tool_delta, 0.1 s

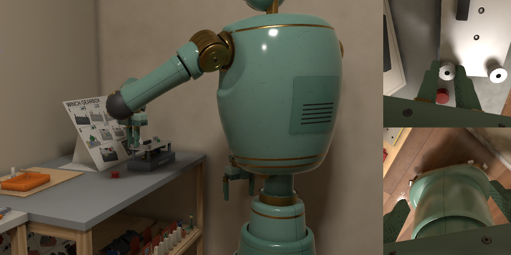R 190 519 1568, 0 100 0, 88 0 47, 110. L -225 299 1529, 0 100 0, 84 0 -55, 21. Base. Camera 1202, 0 15 99, 100 0 0

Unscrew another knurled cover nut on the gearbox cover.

R500500500 L500500501500500486479 B500500500
